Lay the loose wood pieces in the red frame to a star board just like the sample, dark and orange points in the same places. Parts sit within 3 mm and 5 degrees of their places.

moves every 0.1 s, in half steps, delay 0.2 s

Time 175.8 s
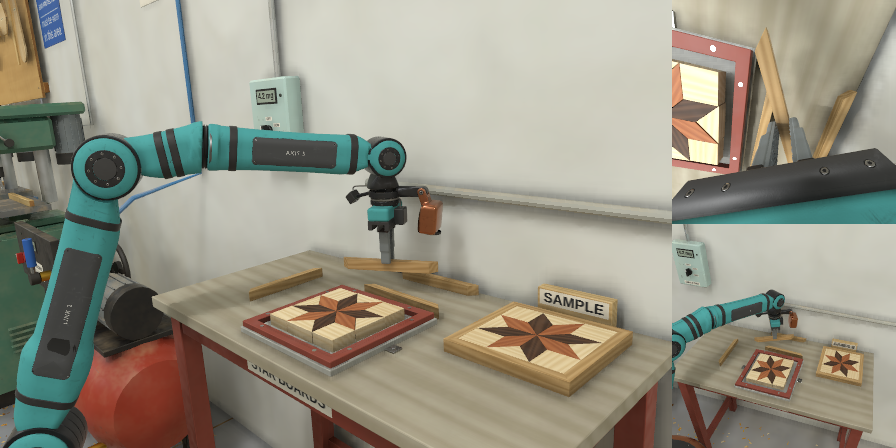C513 R521592542500600500533500594017

R380498444500420500500
R379498443500420500500
R381500444500422500500
R390508447500428500500
R404516455499436502500
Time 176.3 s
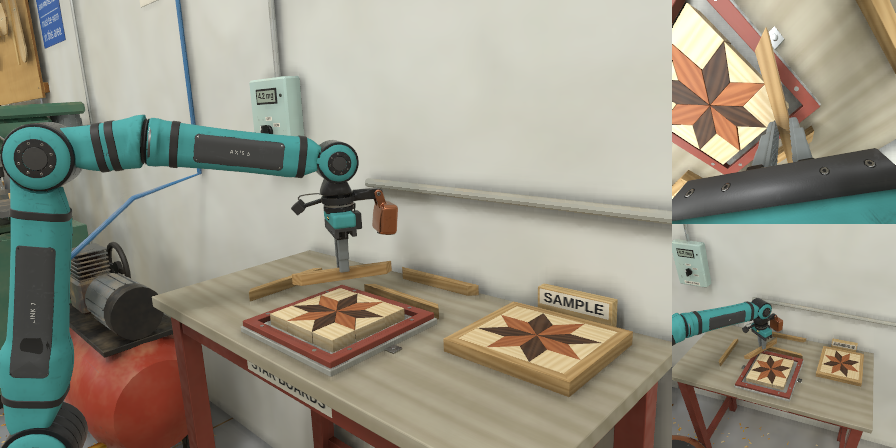C513 R496591530500600500474500596017

R431518467499454502500
R456512480499472502500
R479504491500488500500
hold
hold
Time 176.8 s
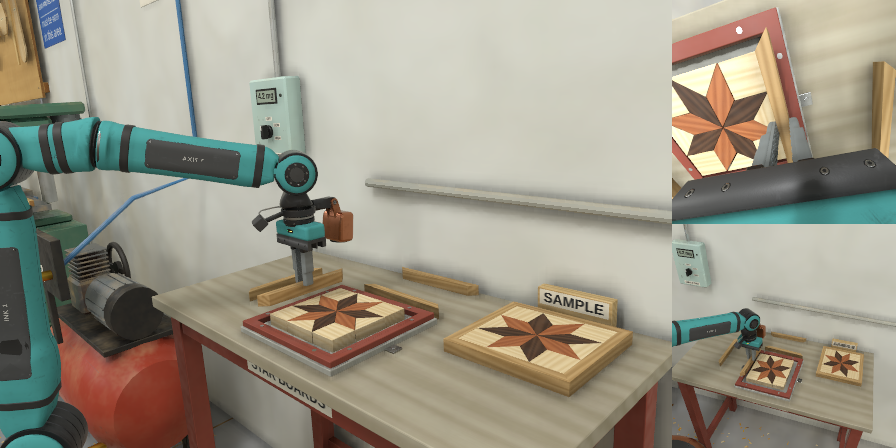C513 R477594521500600500435500576017

hold
R497508500
R497518500
R498524499
R498520499
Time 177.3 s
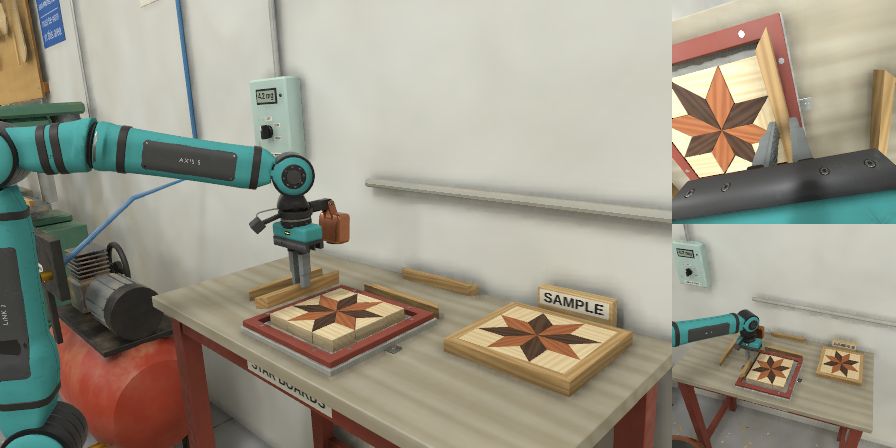C513 R476596521500600500434500575017

R500512497
R501506496
hold
R504500495
R500504497
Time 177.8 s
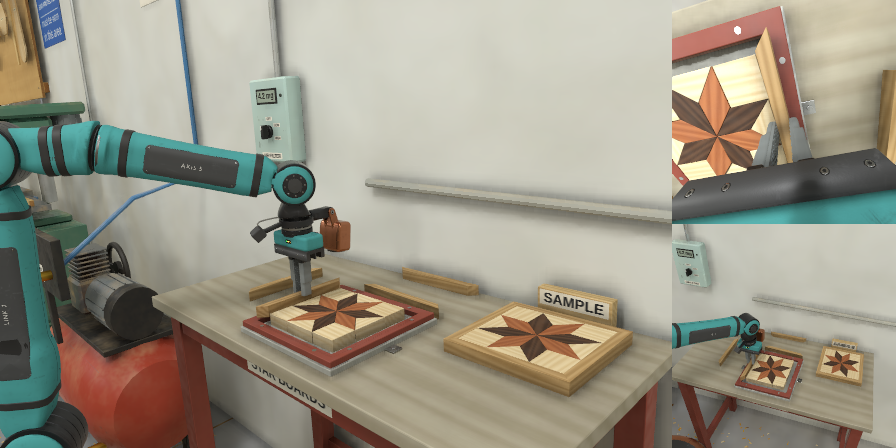C513 R476599520500600500434500575017

R500508497
R498512499
R500510500
hold
R497500500
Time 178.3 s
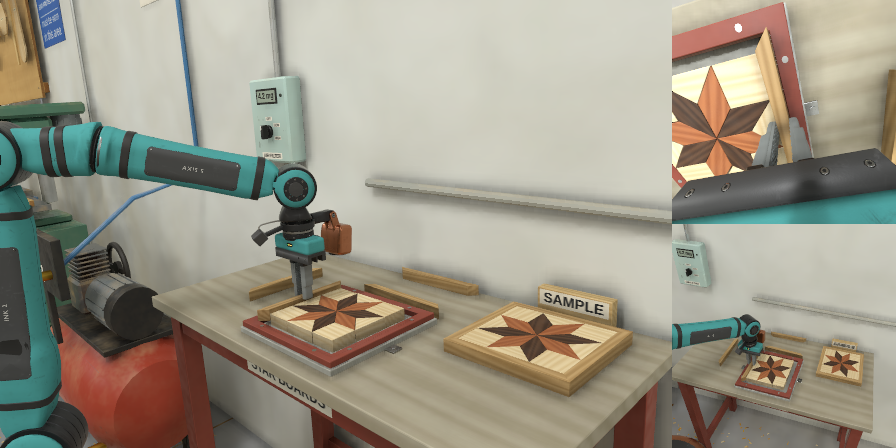C513 R477601520500600500434500575017

hold
hold
hold
R500498500500500500510
hold
hold
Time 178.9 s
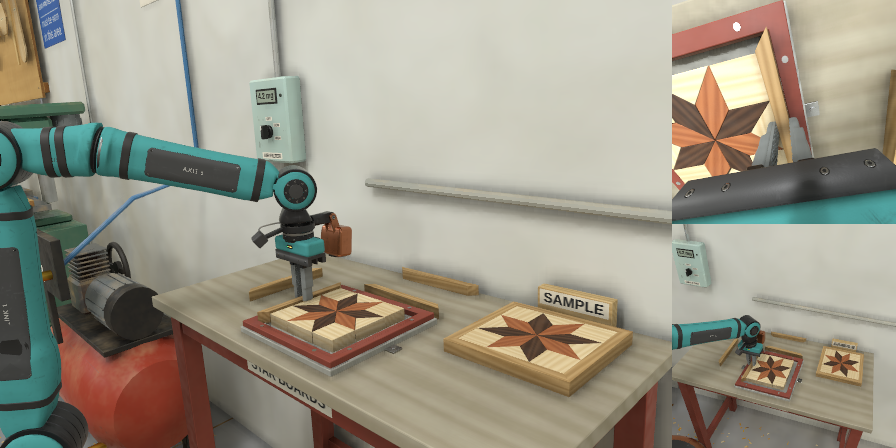C513 R477602520500600500434500575017

R497498500
R496496502
R495490506
R493480517
R485466545
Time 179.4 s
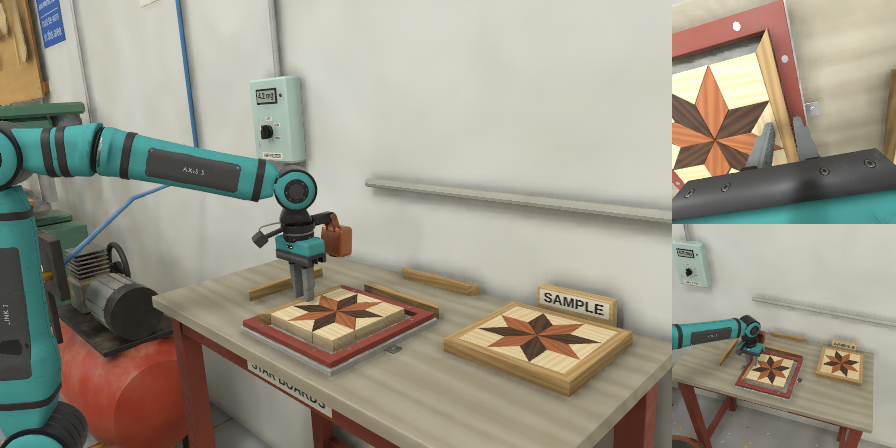C513 R477602520500600500434500575027

R475458577500500500508
R465462607
R459476623500498500500
R456490632
R456498632
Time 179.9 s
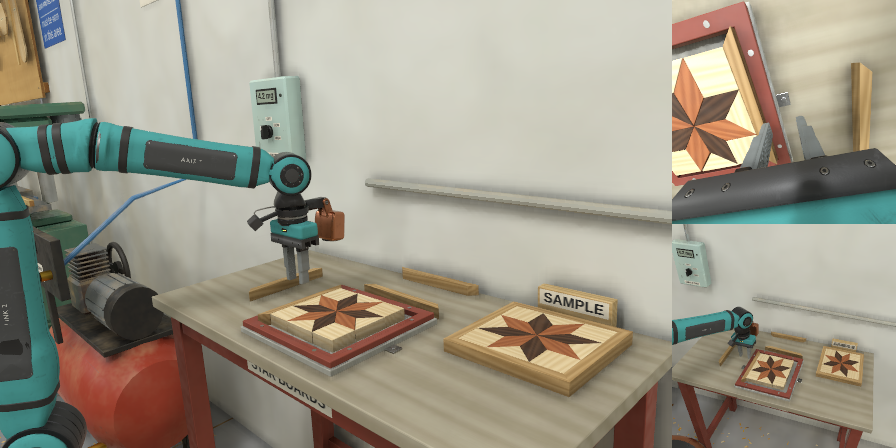C513 R472595534500600500434500575035

R458508626
R461516613
R471518584
R483514552
R491508522
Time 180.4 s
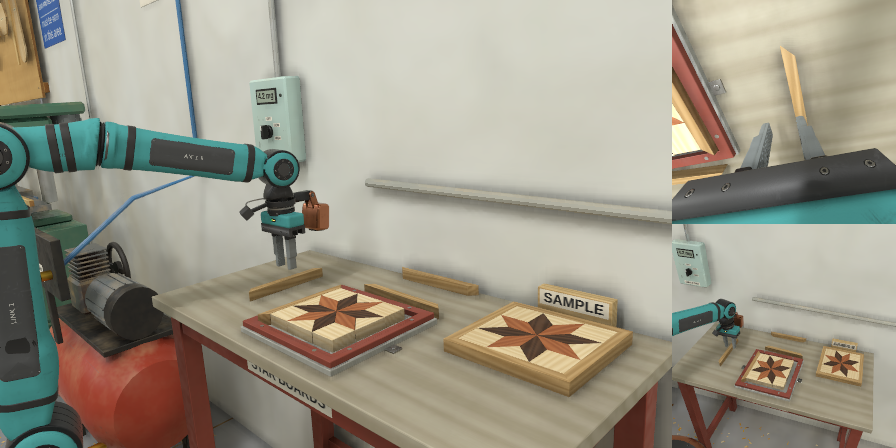C513 R464597561500600499433501574035

R496502507
hold
hold
hold
hold
hold
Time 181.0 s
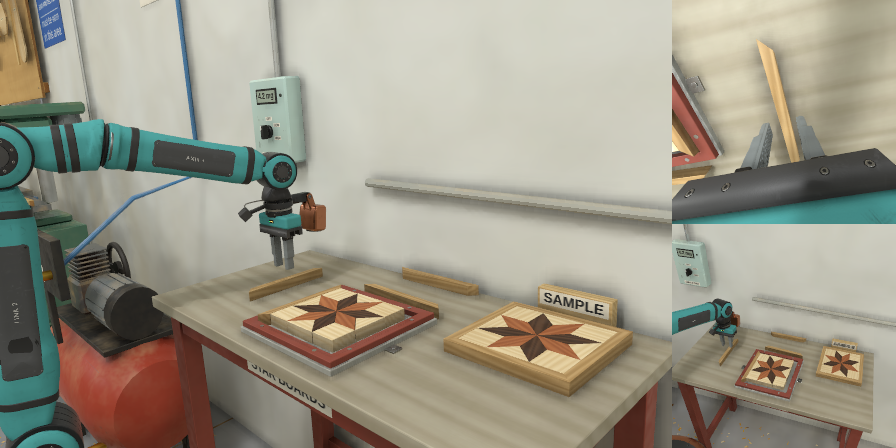C513 R462598566500600500433500575035

R500498497
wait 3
R497510497
R497522497
R497534497
R499536499
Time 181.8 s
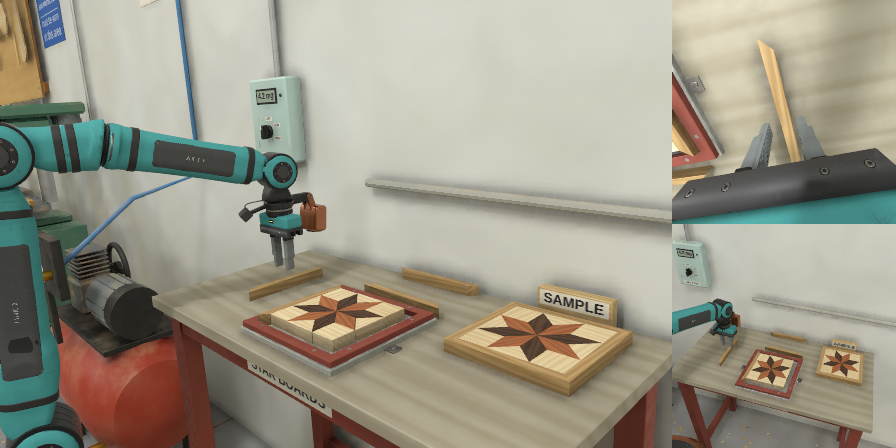C513 R462599565500600500433500575035

R499530499
R499520499
hold
hold
hold
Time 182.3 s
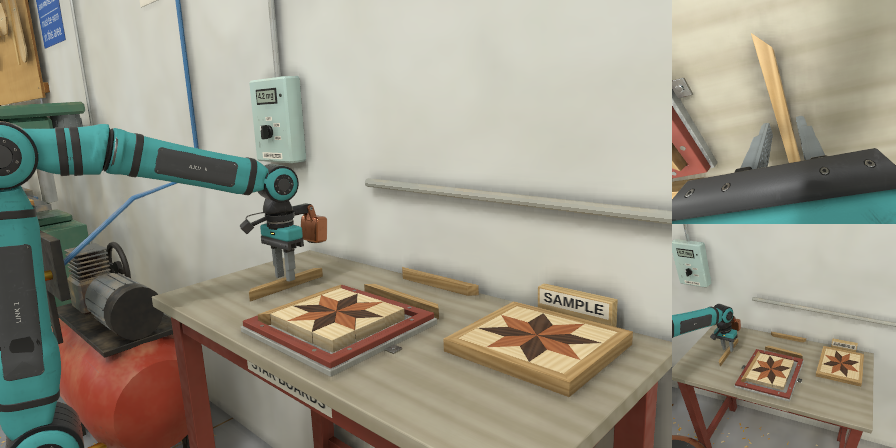C513 R462606565500600500433500575035

R499498499500500500466
hold
hold
hold
hold
